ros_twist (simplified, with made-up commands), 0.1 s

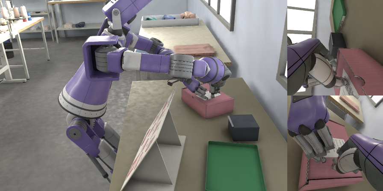R 561 5 894, 0 4 -100, 8 100 4, 0, tips 19 57 114, 21 42 64, 6 40 64, -10 38 59. L 520 24 900, 75 3 -66, -13 98 -12, 23, tips 21 -18 126, 15 -68 126, 6 -44 74, -10 -40 66. Base. Camera 246 -1370 1579, -3 90 -43, 100 1 -5

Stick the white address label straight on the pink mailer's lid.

right_twist: {linear: {x: 0.000, y: -0.003, z: -0.004}, angular: {x: 0.00, y: 0.00, z: 0.00}}
right_gripper: {position: 0.000}
right_thumb: {thumb_x: 0.000, thumb_y: 0.000, thumb_z: 0.000}
right_index: {index_x: 0.000, index_y: 0.000, index_z: 0.000}
right_middle: {middle_x: 0.000, middle_y: 0.000, middle_z: 0.000}
right_ring: {ring_x: 0.000, ring_y: 0.000, ring_z: 0.000}
left_twist: {linear: {x: 0.000, y: 0.000, z: 0.000}, angular: {x: 0.00, y: 0.00, z: 0.00}}
left_gripper: {position: 0.023}
left_thumb: {thumb_x: -0.020, thumb_y: -0.016, thumb_z: 0.002}
left_index: {index_x: 0.000, index_y: 0.000, index_z: 0.000}
left_middle: {middle_x: 0.000, middle_y: 0.000, middle_z: 0.000}
left_ring: {ring_x: 0.000, ring_y: 0.000, ring_z: 0.000}
cmd_vel: {linear: {x: 0.000, y: 0.000}, angular: {z: 0.00}}
